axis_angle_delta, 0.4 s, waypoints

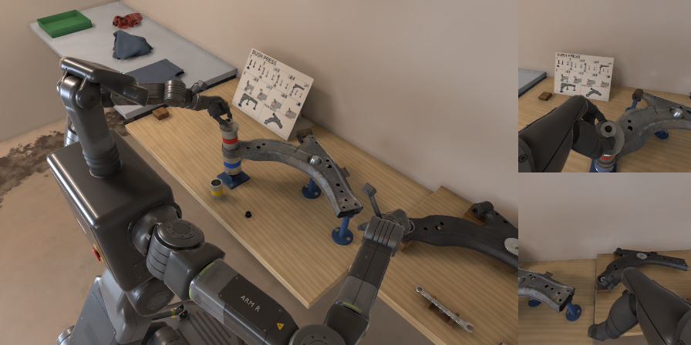R 506 -380 1052, 21 56 -80, 94 -35 0, 76, tips 15 1 125, 24 92 126, 6 92 125, -10 41 66, -21 39 59. L 503 271 1037, 28 -55 -79, -89 -46 0, 12, tips 16 -27 124, 15 -64 125, 7 -45 63, -10 -43 56, -22 -42 51. Base. Camera -140 -668 1833, 47 56 -68, 76 -65 -1

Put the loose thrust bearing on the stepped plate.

right position: 0.0 0.0 0.0; gripper: 7.7; thumb: 0.0 0.0 0.0; index: 0.0 0.0 0.0; middle: 0.0 0.0 0.0; ring: 0.0 0.0 0.0; little: 0.0 0.0 -0.1
left position: 0.0 0.0 -1.0; gripper: 0.0; thumb: 0.1 -1.5 -0.4; index: 0.2 1.4 -0.5; middle: 0.0 0.0 0.0; ring: 0.0 0.0 0.0; little: 0.0 0.0 0.0
base: 0.0 0.0 0.0
